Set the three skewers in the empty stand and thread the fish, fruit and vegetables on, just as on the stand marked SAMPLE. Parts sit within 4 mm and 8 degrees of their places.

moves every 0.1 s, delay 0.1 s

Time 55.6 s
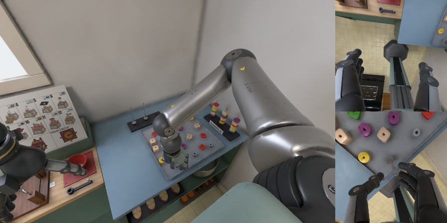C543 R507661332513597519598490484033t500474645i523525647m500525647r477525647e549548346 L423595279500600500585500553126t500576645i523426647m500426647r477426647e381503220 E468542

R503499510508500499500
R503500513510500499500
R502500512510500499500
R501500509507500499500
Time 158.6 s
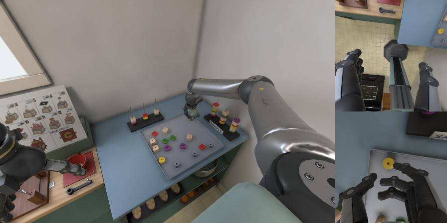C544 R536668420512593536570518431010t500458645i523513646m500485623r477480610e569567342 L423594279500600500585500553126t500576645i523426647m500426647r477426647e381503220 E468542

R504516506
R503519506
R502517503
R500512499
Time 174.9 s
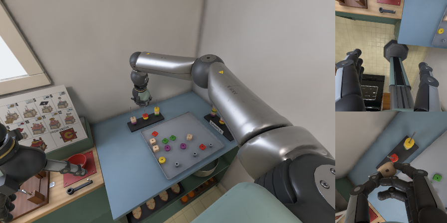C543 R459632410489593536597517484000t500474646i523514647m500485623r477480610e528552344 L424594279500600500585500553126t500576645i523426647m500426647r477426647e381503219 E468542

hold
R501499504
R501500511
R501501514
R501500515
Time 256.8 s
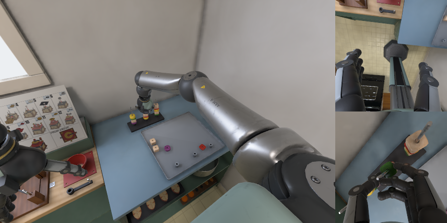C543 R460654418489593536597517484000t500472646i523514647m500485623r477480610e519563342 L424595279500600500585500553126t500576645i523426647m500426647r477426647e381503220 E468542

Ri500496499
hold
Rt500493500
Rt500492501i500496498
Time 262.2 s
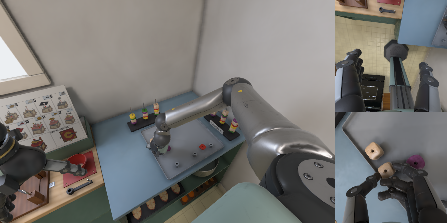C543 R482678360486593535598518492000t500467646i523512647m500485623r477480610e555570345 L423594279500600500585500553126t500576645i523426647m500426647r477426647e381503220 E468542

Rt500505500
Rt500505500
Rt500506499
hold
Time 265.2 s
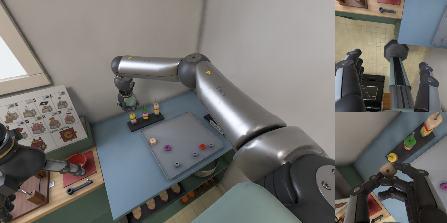C543 R442631399486593534598517492000t500474645i523514647m500485623r477480610e516550341 L424594279500600500585500553126t500576645i523426647m500426647r477426647e381503219 E468542

R500498500
hold
hold
hold
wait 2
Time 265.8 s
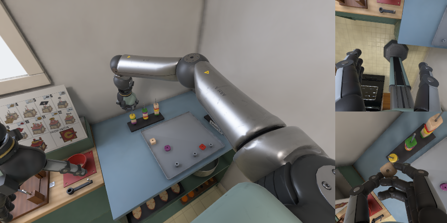C543 R441631399486593535598517492000t500474645i523514647m500485623r477480610e516550341 L424594279500600500585500553126t500576645i523426647m500426647r477426647e381503219 E468542

R501500505
R501500512
R500500515
R500499515
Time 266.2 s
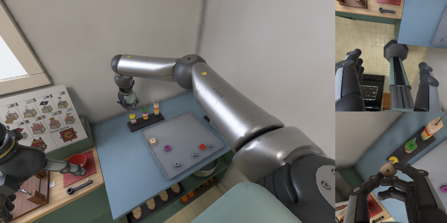C543 R441631404486593534598517492000t500474645i523514647m500485623r477480610e513551340 L424594279500600500585500553126t500576645i523426647m500426647r477426647e381503220 E468542

R501499512
R501500507
R501502502
R502504499
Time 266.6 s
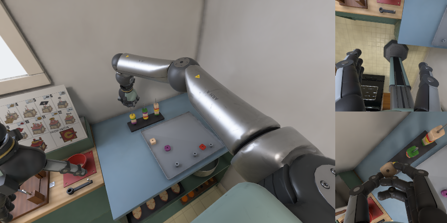C543 R441632408486593534598517492000t500474645i523514647m500485623r477480610e510552339 L424594279500600500585500553126t500576645i523426647m500426647r477426647e381503219 E468542

R502506498
R501506498
R501507498
R501510498
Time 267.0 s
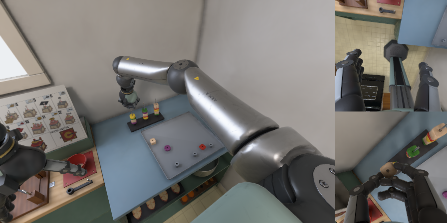C543 R441634408486593535598518492000t500474645i523514647m500485623r477480610e509553339 L424594279500600500585500553126t500576645i523426647m500426647r477426647e381503219 E468542

R502519498
R502527498
R503529498
R503525499
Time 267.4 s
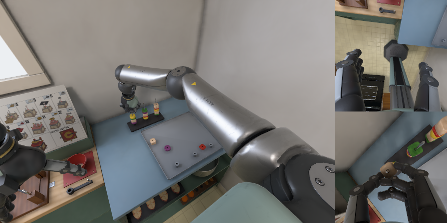C543 R441644408486593534598517492000t500474645i523514647m500485623r477480610e509558338 L424594279500600500585500553126t500576645i523426647m500426647r477426647e381503220 E468542

R504517499
R503509498
R503503498
hold
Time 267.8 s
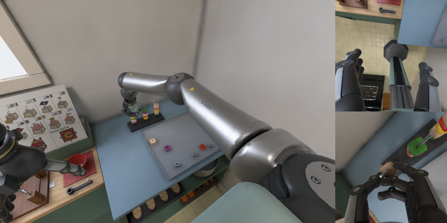C544 R442651408486593535598517492000t500474645i523514647m500485623r477480610e508563338 L424594279500600500585500553126t500576645i523426647m500426647r477426647e381503219 E468542

hold
hold
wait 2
R502499498
hold
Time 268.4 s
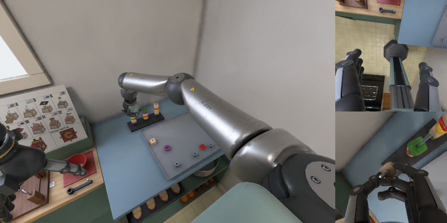C543 R442651408486593535598518492000t500474645i523514647m500485623r477480610e509563338 L424594279500600500585500553126t500576645i523426647m500426647r477426647e381503220 E468542

R502499498
hold
hold
Rt500495500i500498500
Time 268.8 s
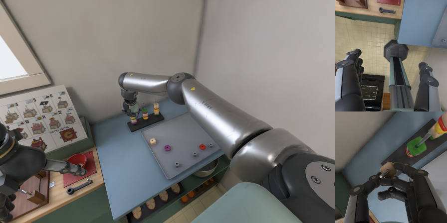C543 R442651408486593535598518492000t500474645i523514647m500485623r477480610e509563338 L424594279500600500585500553126t500576645i523426647m500426647r477426647e381503220 E468542

Rt500493501i500497499
Rt500492501i500496499
Rt500492501
Ri500499500
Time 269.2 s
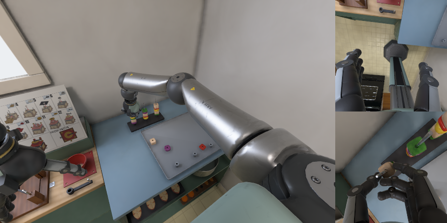C543 R442651408486593535598517492001t500466646i523511646m500485623r477480610e509563338 L424594279500600500585500553126t500576645i523426647m500426647r477426647e381503219 E468542

Rt500496499i500501500
Rt500496499i500502500
hold
Rt500496499
Rt500495499
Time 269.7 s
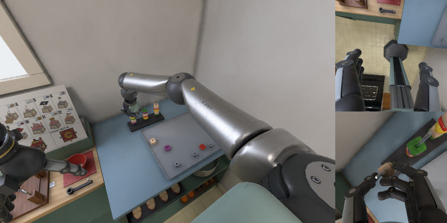C543 R442651408486593535598517492006t500462646i523512646m500485623r477480610e509563338 L424594279500600500585500553126t500576645i523426647m500426647r477426647e381503219 E468542

hold
Rt500498500
R502499498
R505497493
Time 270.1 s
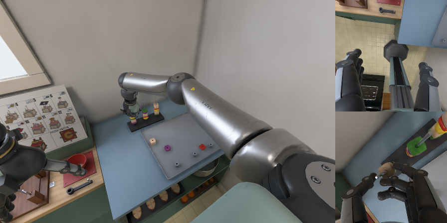C543 R442651408486593535598517492010t500458645i523513646m500485623r477480610e509563338 L424594279500600500585500553126t500576645i523426647m500426647r477426647e381503219 E468542

R509494487
R515492481
R521492475
R528498471e536490511
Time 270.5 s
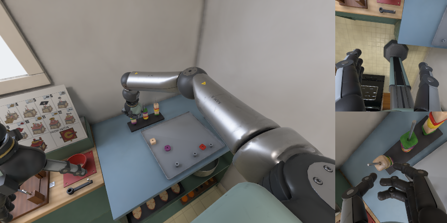C544 R447649401486593535598517492010t500457645i523513646m500485623r477480610e518560342 L424594279501600500585499553126t500576645i523426647m500426647r477426647e381503219 E468542

R535504467500501500500e540493509
R538508465500502500500e541499507
R539511466499502500500e540505505
R540513466499502500500e539507502
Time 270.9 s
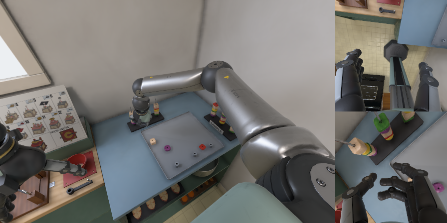C543 R464653385487593535598518490010t500457645i523513646m500485623r477480610e541558346 L423594279501600500585500553126t500576645i523426647m500426647r477426647e381503220 E468542

R540513466499502500500e536505500
R540513466500503499500
R539512467
R539513467500502500500
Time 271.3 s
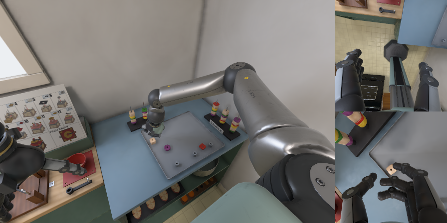C543 R479657373488593536598518487010t500457645i523513646m500485623r477480610e553558346 L423593279500600500585500553126t500576645i523426647m500426647r477426647e381502219 E468542

R538515468499502500500
R531513474
R524512479500501499500
R515509486
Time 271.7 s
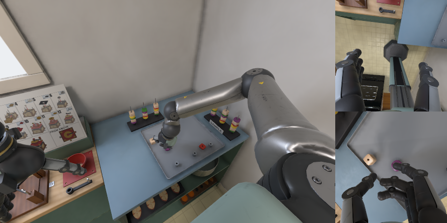C543 R495664360489593536597518485010t500457645i523513646m500485623r477480610e567562344 L423593279500600500585500553126t500576645i523426647m500426647r477426647e381503219 E468542

R509508491
R504506496
R501504498
hold
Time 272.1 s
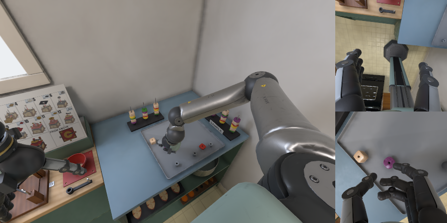C543 R498667357490593536597517484010t500457645i523513646m500485623r477480610e570564342 L423593279500600500585500553126t500576645i523426647m500426647r477426647e381503219 E468542

hold
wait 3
R499499499
hold
hold
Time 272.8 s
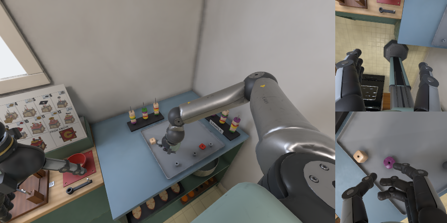C543 R498667358490593536597517484010t500457645i523513646m500485623r477480610e570564343 L423593279500600500585500553126t500576645i523426647m500426647r477426647e381502219 E468542

R500499499
hold
R500500500
R501504503
R502509506
R503516509
R502520509e496507500
